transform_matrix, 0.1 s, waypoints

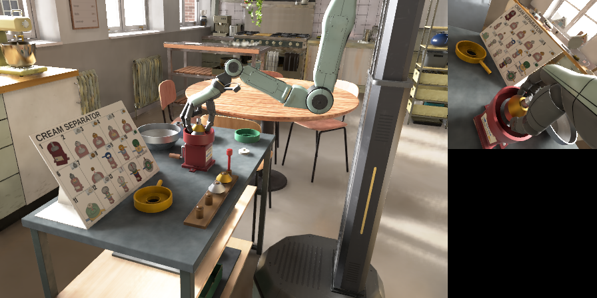R 536 142 164, 6 6 -100, 83 55 8, 51, tips 20 21 149, 31 90 150, 8 91 150, -14 52 67. Base. Camera 64 1337 599, 27 -88 -38, -95 -30 3
matrix: -0.556 0.829 0.062 0.536 0.831 0.553 0.055 0.142 0.011 0.082 -0.997 0.164; gripper: 0.051; thumb: 0.020 0.021 0.149; index: 0.031 0.090 0.150; middle: 0.008 0.091 0.150; ring: -0.014 0.052 0.067
base: 0.000 0.000 0.000

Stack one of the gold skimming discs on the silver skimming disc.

matrix: -0.553 0.831 0.058 0.536 0.833 0.552 0.041 0.142 0.002 0.072 -0.997 0.152; gripper: 0.036; thumb: 0.020 0.028 0.148; index: 0.030 0.086 0.150; middle: 0.008 0.087 0.149
